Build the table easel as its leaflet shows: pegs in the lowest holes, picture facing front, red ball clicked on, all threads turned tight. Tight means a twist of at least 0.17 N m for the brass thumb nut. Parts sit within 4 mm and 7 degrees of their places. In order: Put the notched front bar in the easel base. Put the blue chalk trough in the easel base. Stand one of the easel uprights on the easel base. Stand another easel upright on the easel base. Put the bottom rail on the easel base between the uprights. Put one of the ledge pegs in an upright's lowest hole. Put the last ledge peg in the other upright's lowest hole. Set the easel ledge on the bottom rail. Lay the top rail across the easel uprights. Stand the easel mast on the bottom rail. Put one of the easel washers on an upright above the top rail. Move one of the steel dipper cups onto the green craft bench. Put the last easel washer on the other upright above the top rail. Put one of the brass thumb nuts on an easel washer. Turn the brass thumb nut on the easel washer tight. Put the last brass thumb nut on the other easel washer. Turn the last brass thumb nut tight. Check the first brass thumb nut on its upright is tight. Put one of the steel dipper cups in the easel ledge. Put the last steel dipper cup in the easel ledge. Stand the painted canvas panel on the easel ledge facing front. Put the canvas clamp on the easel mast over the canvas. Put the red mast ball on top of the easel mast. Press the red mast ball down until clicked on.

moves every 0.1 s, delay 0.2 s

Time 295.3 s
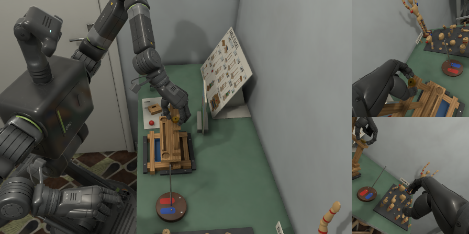C545 R456677345542591506590458514046t515516624i524577625m506577625r490540566l479539559e349680316 L499681432501600501408500540030t515476624i524430625m507431626r490460566l479461559e462604515

L500499499499439500500e515512448
L500500500499438500500e524525454
L501501501499439501500i500501500m500501500
L501501502500446502500t500498500m500502500
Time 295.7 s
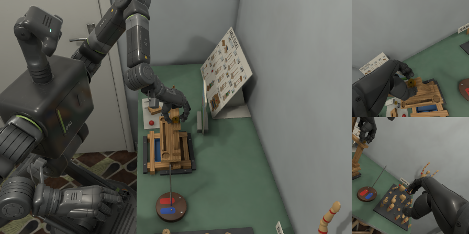C545 R456677345542591506590458514046t515516624i524577625m506577625r490540566l479539559e349680316 L500681432502600499408501462030t515476624i524430625m507431626r490460566l479461559e466606496

L500500501500459501500t500493499i500504499m500504499r500500499l500500499
L499500501500475500500t500498500i500502500m500502500r500501500l500500501
Lt500494499i500504500m500504499r500500499l500500499
Lt500502500i500499500m499500500r500500501l500500501
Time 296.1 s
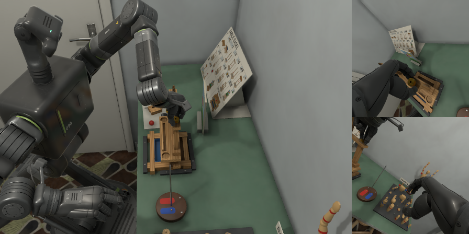C545 R456677345542591506590458514046t515516624i524577625m506577625r490540566l479539559e349680316 L500681432501600500455501411026t515473624i524432625m507433625r490460566l479461559e470612482

Li500501500
Li500504500
Lt500502501i500504500
Li500504500m501500500
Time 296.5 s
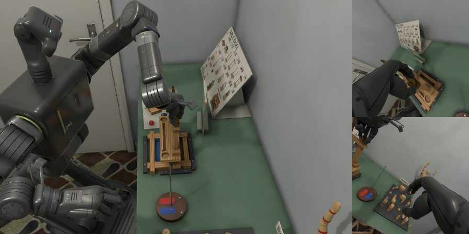C545 R456677345542591506590458514046t515516624i524577625m506577625r490540566l479539559e349680316 L500681432502600500464501407024t515472624i524434625m506433625r490460566l478461560e471613481

Lt500495499i500501499m500503499r500500499l501500499
Lt501489497i499503498m500505498r500500497l501500497
Lt501486496i499504498m500507497
Lt501492498i499503499m500505498r500500497l501500497
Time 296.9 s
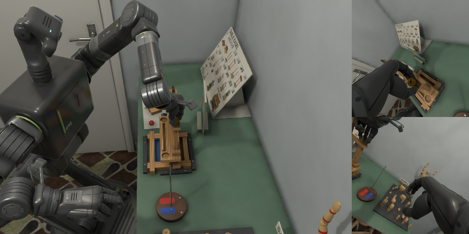C545 R456677345542591506590458514046t515516624i524577625m506577625r490540566l479539559e349680316 L500682432501600500464501407022t515473624i524438625m506433625r490460566l479461560e471613481

Li499504499r500500497l501500497
L500499501500506500500t501492498m500506498r500500497
L500499502500516500500r500500497l500500498
L500499502500532500500t501491498r500500497l500500498
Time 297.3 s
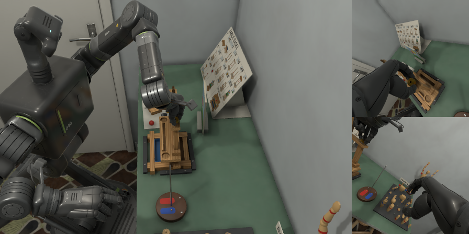C545 R456677345542591506590458514046t515516624i524577625m506577625r490540566l479539559e349680316 L500682432501600500464501407017t515469623i523439624m506435624r490460562l479461556e471613481

L500499503500547501500m500505499l500499498e499492534
L500499503500557500500t498490497i500505499r500499498l500499498
L499499503501560500500t498492498i500504499
L499499502501560500500t498491497i500505499m500505498r500499499l500499499e506508556
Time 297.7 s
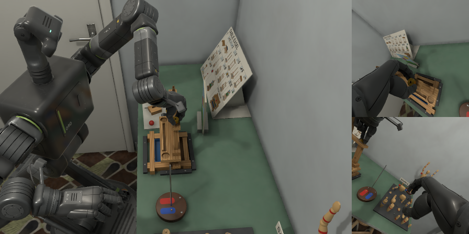C545 R456677345542591506590458514046t515516624i524577625m506577625r490540566l479539559e349680316 L500682432501600500432501427016t517469623i523439624m506436624r490460559l479461553e471611488

L500499502501560500500t498490497m500506498r500499499
L500499502500560500500t498489497i499505499m500507498l500499499e507524560
L500499502500561500500r499499499l500499499
L500499502500558500500r499499499
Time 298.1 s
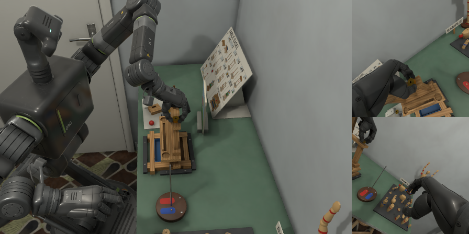C545 R456677345542591506590458514046t515516624i524577625m506577625r490540566l479539559e349680316 L500682433501600500400501499016t516469623i524440624m506436625r490459557l478459552e473614510

L501500502500554500500e506534538
L501500502500550500500
L501499501500549501500e513540517
L501499501500548501500e520551507
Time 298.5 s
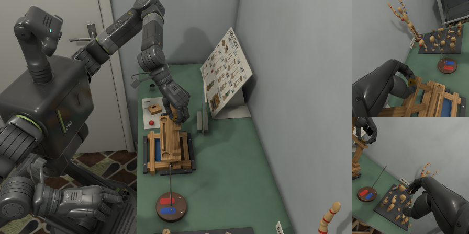C545 R456677345542591506590458514046t515516624i524577625m506577625r490540566l479539559e349680316 L500682433501600500428501570016t516469624i524440625m506436625r490458556l478458551e476627529

L502500502500550500500e525560494
L502500502500554500500t497491498i500503499r500499500e524555481
L502500502501558500500t497493498i500502499m500505498
L501500501501561500500t497491497i499503499
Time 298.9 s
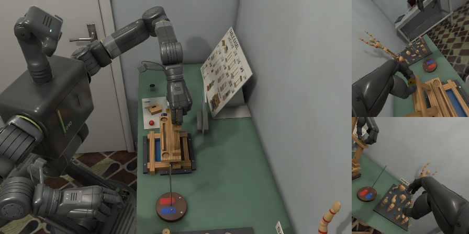C545 R456677345542591506590458514046t515516624i524577625m506577625r490540566l479539559e349680316 L500682433501600500486500599016t516469624i524440625m506436625r490458556l478458551e482645532

L500500501501562500500t498490497m499506498
L500500500501561500500t499488496i499504499m499507497e512500448
L501499500501561500500
L501499500501562499500i500505499e504488442
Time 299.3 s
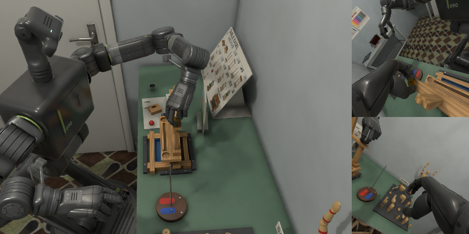C545 R456677345542591506590458514046t515516624i524577625m506577625r490540566l479539559e349680316 L500682434501600500560499580016t515469624i523440625m506436625r490457556l478458551e490657518

L500500500501555500500m500508498e499480450
Re501502500 L500499500502543499500e493467464
L500499501502527499500e491467479
L500499502501513499500t498491497i499503499m500507497
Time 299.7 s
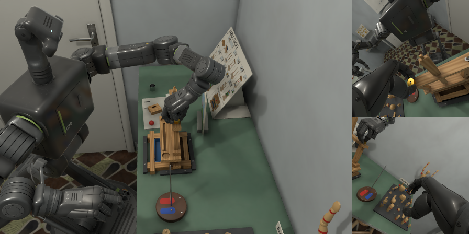C545 R456677345542591506590458514046t515516624i524577625m506577625r490540566l479539559e349680316 L501682433500600499599500512015t515468624i524441625m506436625r490457556l478458551e492653498

Lt498493498i499501499m500505497
hold
Lt498492498m500505498
L500499501i500502500
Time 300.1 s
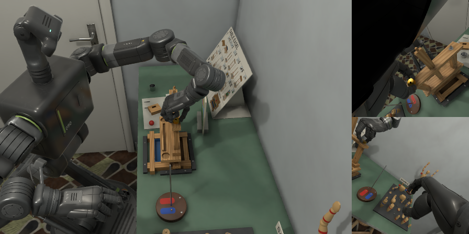C545 R456677345542591506590458514046t515516624i524577625m506577625r490540566l479539559e349681316 L501682433500600500599500488016t515469624i524441625m506436625r490457556l478458551e490645493

hold
hold
L499498501
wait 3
Lt499496499i500501499m500503499
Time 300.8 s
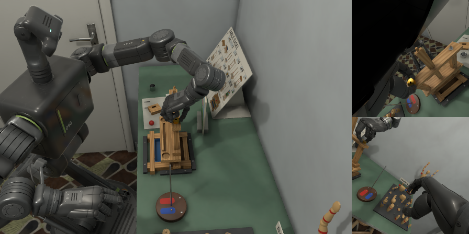C545 R456677345542591506590458514046t515516624i524577625m506577625r490540566l479539559e349681316 L501682433501600500599499488016t515469624i524440625m506436625r490457556l478458551e490645492

Lt500501500i500501500m500501500
Li500499500m500499500
Lt500501500i500498500m500498500
Lt500502500i500497500m500497500
Lt500503500i500497500m500497500
Lt500504500i500493500m500497500r500501502l500501503
Lt500503500r500502506
Lt500502500i500495500m501499500r500501505l501502506
